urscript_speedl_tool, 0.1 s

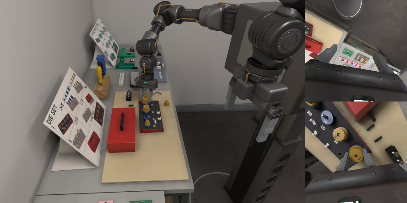R -26 681 959, -6 99 -16, -92 0 38, 39. L 229 334 388, 0 100 0, 32 0 -95, 110. Base. Camera 755, 1 59 81, 100 -2 0

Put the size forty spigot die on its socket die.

speedl(in_tool([0.000, 0.000, 0.000, 0.00, 0.00, 0.00]), a=5) # right
rq_move(255) # right
speedl(in_tool([0.000, 0.000, 0.000, 0.00, 0.00, 0.00]), a=5) # left
rq_move(0) # left
set_base([0.000, 0.000, 0.00])
